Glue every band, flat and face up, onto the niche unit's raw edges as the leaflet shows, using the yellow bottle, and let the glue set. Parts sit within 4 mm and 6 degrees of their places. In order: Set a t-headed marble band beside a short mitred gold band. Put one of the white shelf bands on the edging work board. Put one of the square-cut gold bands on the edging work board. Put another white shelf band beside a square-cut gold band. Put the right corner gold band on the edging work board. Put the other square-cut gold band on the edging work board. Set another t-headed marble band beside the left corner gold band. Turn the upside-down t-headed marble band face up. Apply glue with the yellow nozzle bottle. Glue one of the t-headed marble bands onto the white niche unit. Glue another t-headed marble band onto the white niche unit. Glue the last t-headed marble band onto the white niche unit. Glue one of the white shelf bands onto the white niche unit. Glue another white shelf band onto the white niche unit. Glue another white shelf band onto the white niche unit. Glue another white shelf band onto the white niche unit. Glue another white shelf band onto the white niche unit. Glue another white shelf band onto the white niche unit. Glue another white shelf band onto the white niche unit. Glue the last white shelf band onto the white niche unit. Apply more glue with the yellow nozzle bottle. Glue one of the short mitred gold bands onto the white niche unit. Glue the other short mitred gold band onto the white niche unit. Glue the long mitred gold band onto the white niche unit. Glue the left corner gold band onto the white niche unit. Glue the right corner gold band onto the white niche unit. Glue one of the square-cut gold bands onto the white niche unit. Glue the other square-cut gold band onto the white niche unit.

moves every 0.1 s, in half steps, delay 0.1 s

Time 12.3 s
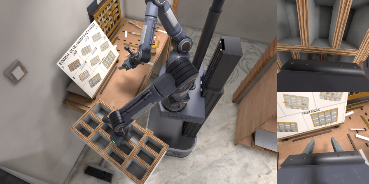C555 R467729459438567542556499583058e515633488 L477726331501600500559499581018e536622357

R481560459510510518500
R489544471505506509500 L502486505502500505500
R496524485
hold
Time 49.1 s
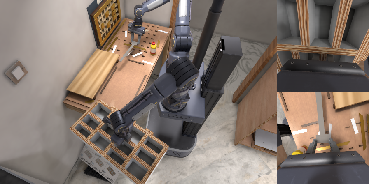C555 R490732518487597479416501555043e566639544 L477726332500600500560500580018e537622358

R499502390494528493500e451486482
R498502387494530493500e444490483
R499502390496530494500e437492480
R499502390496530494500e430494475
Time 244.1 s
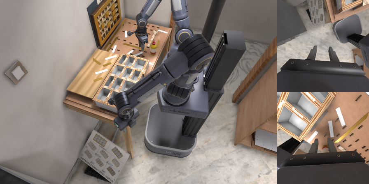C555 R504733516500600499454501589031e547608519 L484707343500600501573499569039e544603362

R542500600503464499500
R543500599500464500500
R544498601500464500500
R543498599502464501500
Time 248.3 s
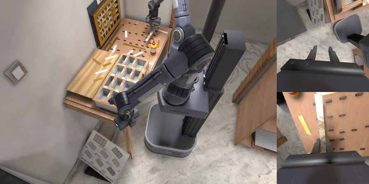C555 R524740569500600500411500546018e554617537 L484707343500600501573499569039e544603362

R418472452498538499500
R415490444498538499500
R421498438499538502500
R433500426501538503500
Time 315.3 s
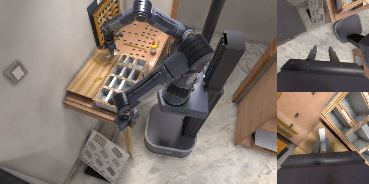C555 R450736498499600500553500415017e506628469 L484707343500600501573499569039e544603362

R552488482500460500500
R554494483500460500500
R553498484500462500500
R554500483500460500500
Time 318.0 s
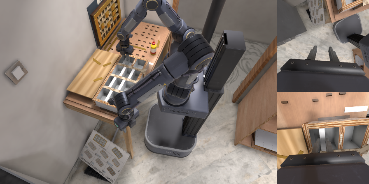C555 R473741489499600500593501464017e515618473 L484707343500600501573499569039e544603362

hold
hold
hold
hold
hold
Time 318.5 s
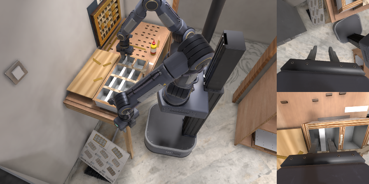C555 R473742489500600500593500464031e515618473 L484707343500600501573499569039e544603362

R512480503500496500500
R522464505500488500500
R530464507500476500500
R537474510500466500500
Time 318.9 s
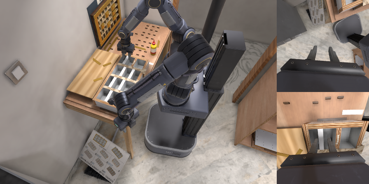C555 R477736490500600500596500472031e520614475 L484707343500600501573499569039e544603362

R543482513500460500500
R543488513500460500500
R545492512500460500500
R547496512500460500500
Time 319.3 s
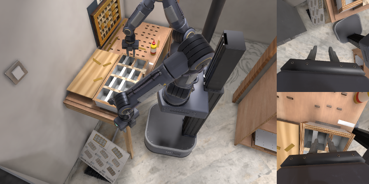C555 R484734492500600500600500497031e525610479 L484707343500600501573499569039e544603362

R547498512500462500500
R547498512500462500500
R545498512501462498500
R545500512501460498500
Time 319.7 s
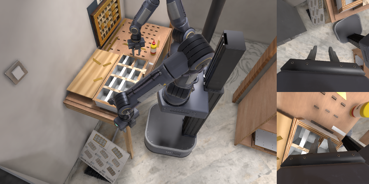C555 R494733494499600500597501525031e531607486 L484707343500600501573499569039e544603362

R546500510500460500500
R548500511500460500500
R547498512500462500500
R547498512500462500500
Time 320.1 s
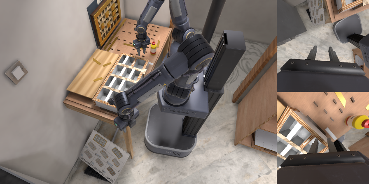C555 R503733497500600500585500552031e537605492 L484707343500600501573499569039e544603362

R547500512500462500500
R543502511501462498500
R530516507501460498500
R514532504500460500500
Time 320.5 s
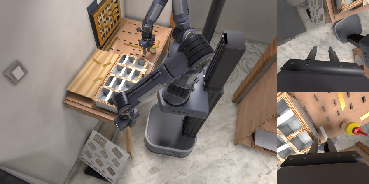C555 R512734499500600500567500574031e542603497 L484707343500600501573499569039e544603362

R504542502500462500500
R502544501500464500500
R502546501500472500500
R502544501500482500500
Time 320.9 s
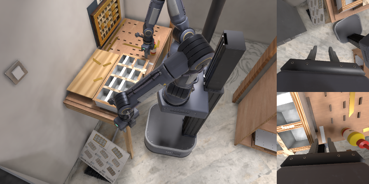C555 R513743499500600500545500590031e533607499 L484707343500600501573499569039e544603362

R502526501500492500500
R503508499
hold
hold
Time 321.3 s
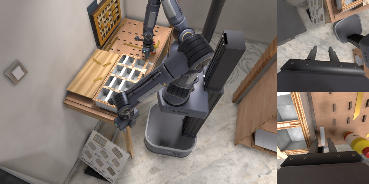C555 R513748499500600500539500592031e524612499 L484707343500600501573499569039e544603362

R502522501
R502544501
R502550501
R502542501
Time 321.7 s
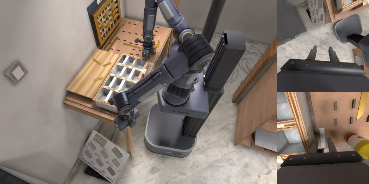C555 R513755499500600500539500592031e515618499 L484707343500600501573499569039e544603362

R503528499
R503514499
R502506501
hold
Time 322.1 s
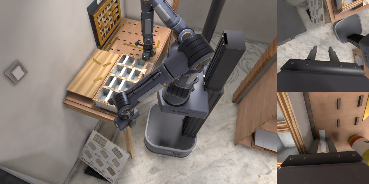C555 R513759499500600500540500592031e510622499 L484707343500600501573499569039e544603362

hold
R502502501500500500482
hold
hold
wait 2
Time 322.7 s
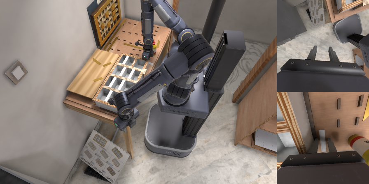C555 R513759499500600500540500592026e510622499 L484707343500600501573499569039e544603362

hold
hold
hold
R502480501500500500494
R502458501
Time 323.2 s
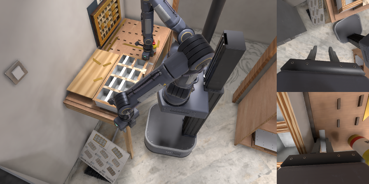C555 R513759499500600500539500592017e512621499 L484707343500600501573499569039e544603362

R502442501500506500500
R502438501500514500500
R498446499500524500500
R497458497500534500500
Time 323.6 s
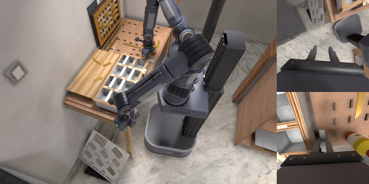C555 R513747499500600500546500589017e527610498 L484707343500600501573499569039e544603362

R494468495500538500500
R492470494500538500500
R490472493500538500500
R488474492500540500500
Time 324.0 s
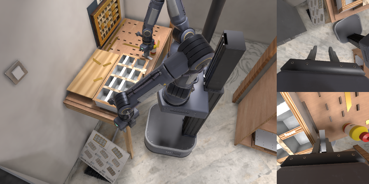C555 R511740498500600500566500575017e533607496 L484707343500600501573499569039e544603362

R484476491500540500500
R481480489500538500500
R479484488500538500500
R478486486500538500500
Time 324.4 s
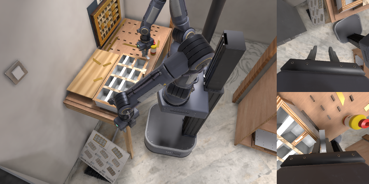C555 R508736496500600500584500554017e537604491 L484707343500600501573499569039e544603362

R476490485499538502500
R476494485499538502500
R476498485500538500500
R476500485500540500500
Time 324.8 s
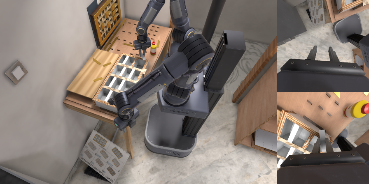C555 R502733492500600500597500524017e535605484 L484707343500600501573499569039e544603362

R476500485500538500500
R474500484499538502500
R474502484500538500500
R475504487500538500500
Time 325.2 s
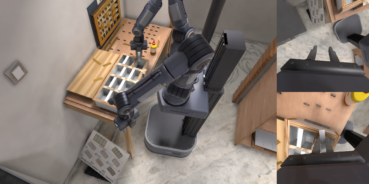C555 R497734489500600500600500499017e533606479 L484707343500600501573499569039e544603362

R475508487500540500500
R478510486499538502500
R482518487499528502500
R486522492500518500500
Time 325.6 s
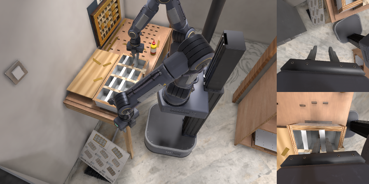C555 R491735486500600500596500471017e528609472 L484707343500600501573499569039e544603362

R493516497500508500500
hold
hold
hold
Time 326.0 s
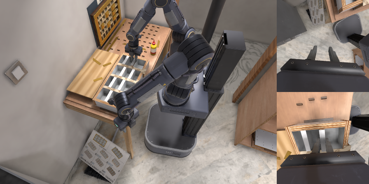C555 R489739485500600500593500463017e525612470 L484707343500600501573499569039e544603362

R504508502
R504516502
R502516501500502500500
R502510501500502500514
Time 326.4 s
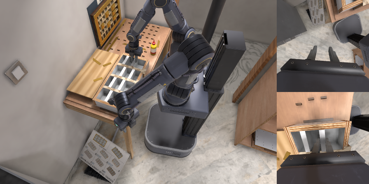C555 R489740485500600500593500463017e523613470 L484707343500600501573499569039e544603362

hold
hold
hold
hold
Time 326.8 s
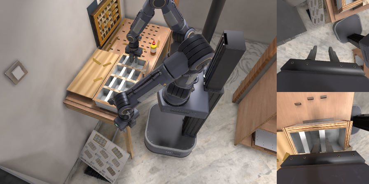C555 R489741485500600500593500463021e522613470 L484707343500600501573499569039e544603362

hold
hold
hold
R502474505
R502450514497500503540
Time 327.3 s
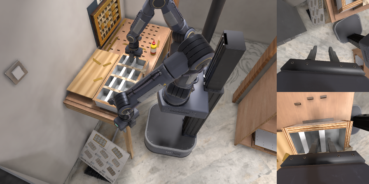C555 R489742485500600500593500463031e522614470 L484707343500600501573499569039e544603362

R506442531484500506540
R506450549471500511540
R506466564466500513535
R508480570466500513500
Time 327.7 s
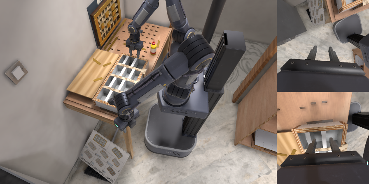C555 R489731490496599489593500463052e531607483 L484707342500600501573499569039e544603362

R507488571466500513500
R508492574465500515500
R508494574465500515500
R508494574465500515500
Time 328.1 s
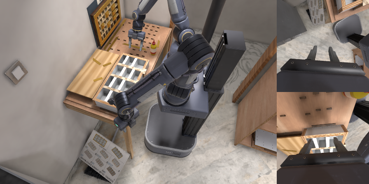C555 R491728505486592465593500463073e536608508 L484707343500600501573499569039e544603362

R510496575465500515500
R513496574465500515500
R522496572466500513500
R534494566466500513500
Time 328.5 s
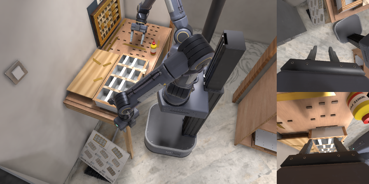C555 R492727521477578442593500463073e534615524 L484707343500600501573499569039e544603362

R549494557465500515500
R559496544465500515500
R569496531466500513500e501554560
R575498519466500513500
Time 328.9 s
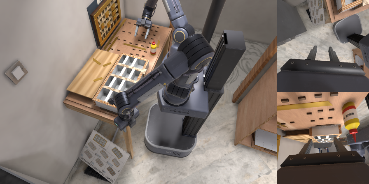C555 R503726534469556423593500463073e533629541 L484707343500600501573499569039e544603362

R582500508465500515500
R580502503465498515500
R577514500464498512500
R569530494466500513500
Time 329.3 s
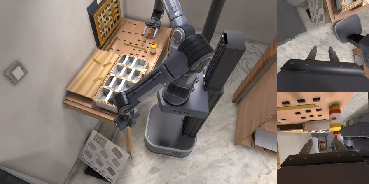C555 R518726536465534413593501463073e536638550 L484707343500600501573499569039e544603362

R554548487468500512500
R536560483476500509500
R516560483487498505500e518572532
R505550485e517548521
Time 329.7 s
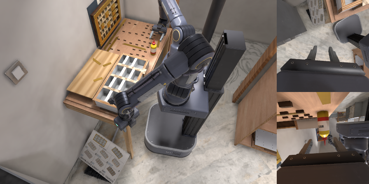C555 R529736534463511408593500463073e538657561 L484707343500600501573499569039e544603362

R500530491
hold
hold
hold
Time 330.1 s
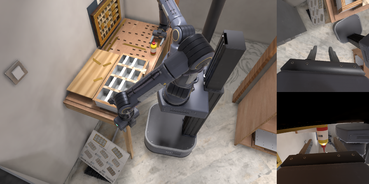C555 R529743533464508407593500463073e541664564 L484707343500600501573499569039e544603362

hold
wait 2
R502498496
hold
hold
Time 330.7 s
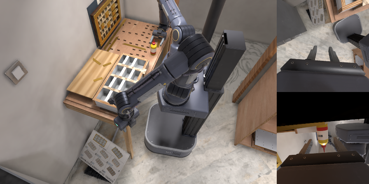C555 R529743532464509407593500463073e540664564 L484707343500600501573499569039e544603362

hold
R494500480
R488502459
R481502445
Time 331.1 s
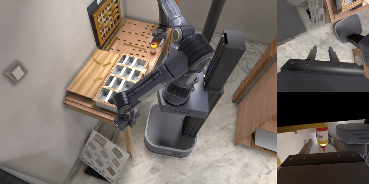C555 R528743528464509407593500464073e539663563 L484707343500600501573499569039e544603362

R481504445
R484504453
R488502464
R494500480
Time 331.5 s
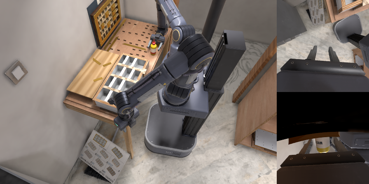C555 R524744519464509407593500463073e536662562 L484707343500600501573499569039e544603362

hold
hold
R503498499500502500465
hold
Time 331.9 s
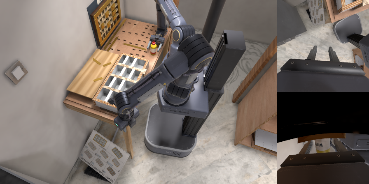C555 R523744518463509407593500463073e536662562 L484707343500600501573499569039e544603362

R503500499500500500500
R500500500
hold
hold
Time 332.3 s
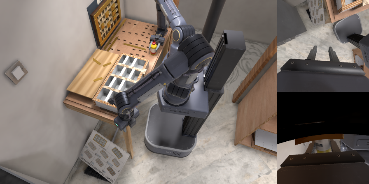C555 R523744518463509407593500463045e536662562 L484707343500600501573499569039e544603362

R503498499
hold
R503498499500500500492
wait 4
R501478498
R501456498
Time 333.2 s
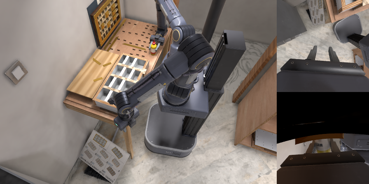C555 R523743518463509407593500463043e536661562 L484707343500600501573499569039e544603362

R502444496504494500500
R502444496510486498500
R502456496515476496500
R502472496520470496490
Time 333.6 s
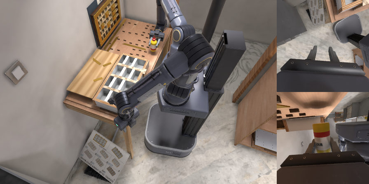C555 R523732517472515405596500472046e536647556 L484707343500600501573499569039e544603362

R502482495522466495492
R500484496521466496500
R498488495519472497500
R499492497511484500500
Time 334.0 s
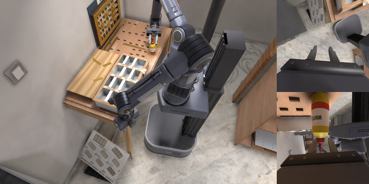C555 R523729517493529405600500493036e532639549 L484707343500600501573499569039e544603362

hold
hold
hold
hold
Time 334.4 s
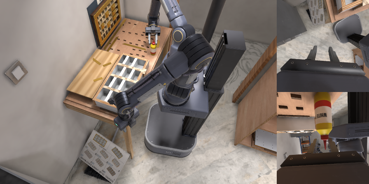C555 R523729517497532405600500497038e532636547 L484707343500600501573499569039e544603362

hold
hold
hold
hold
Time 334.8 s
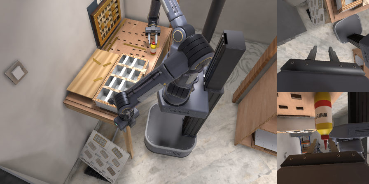C555 R523729517497532405600500497038e532636547 L484707343500600501573499569039e544603362

hold
hold
hold
R503498499500500500535
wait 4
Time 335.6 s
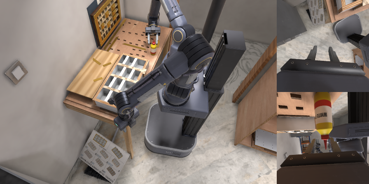C555 R523729517497532405600500497062e532636547 L484707343500600501573499569039e544603362

hold
hold
hold
R503506499497504501500
R502518501490516502500
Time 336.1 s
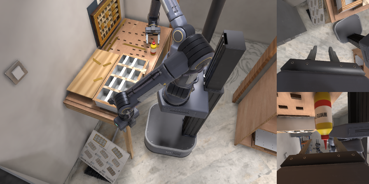C555 R523729517497532405600500497073e532637547 L484707343500600501573499569039e544603362

R502530501483526503500
R501534503480530504500
R501534503480530504500
R501534503480530504500
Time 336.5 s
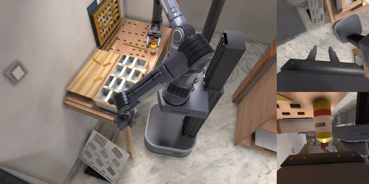C555 R523734517482522404598501481073e533646554 L484707343500600501573499569039e544603362

R503536503483526503500
R505536504488516501500
R505532502495508502500
R504518500
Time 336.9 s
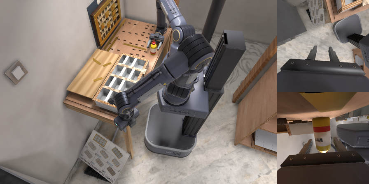C555 R523742518464510407593500464073e536659561 L484707343500600501573499569039e544603362

hold
hold
R501498498500500500465
hold
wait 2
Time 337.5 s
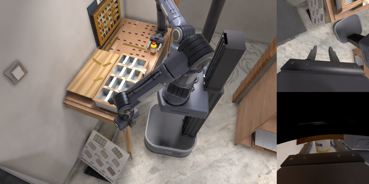C555 R523744518463509407593500463073e537662562 L484707343500600501573499569039e544603362

hold
hold
hold
hold
